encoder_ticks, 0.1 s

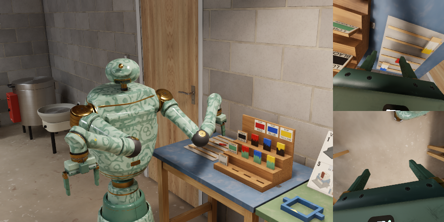R joints 79 -23 61 116 30 158 25, 407 -399 994, 0 0 -100, 0 100 0, 110. L joints 66 4 78 131 -6 -145 27, 217 553 940, 0 20 -98, -100 -3 -1, 63. Torso joints 290. Base. Camera 1594 -861 1663, -77 57 -29, 60 80 -3
2945,1783,2741,3373,2393,3842,2336,110,2797,2090,2937,3536,1985,398,2358,63,290,0,0,2048

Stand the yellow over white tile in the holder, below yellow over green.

2946,1782,2741,3374,2393,3841,2335,110,2851,2201,3054,3493,1915,393,2220,63,290,0,0,2048
